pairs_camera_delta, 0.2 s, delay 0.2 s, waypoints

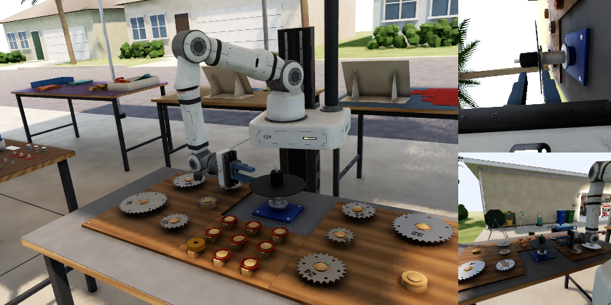R 64 66 1133, 71 18 -68, 8 94 33, 22. Base. Camera 514, -9 -94 -32

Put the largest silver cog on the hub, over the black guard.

position x=-13 y=-8 z=+1 rotation rx=+0.6 ry=-0.2 rz=+0.4 | base forward=+0 left=+0 turn_left=+0.0
